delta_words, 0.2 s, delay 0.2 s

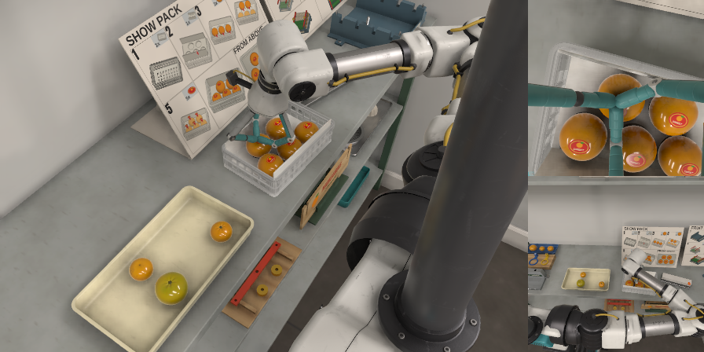R -13 753 733, -17 97 14, 80 5 60, 0, tips 0 -6 167, 5 3 166, -5 3 166. Base. Camera 1628, 1 76 65, 100 -1 0

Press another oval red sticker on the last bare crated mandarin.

R left 5 down 3 away 2 tipaway 0 open 11t500496500i505503502m493504502 B500500500
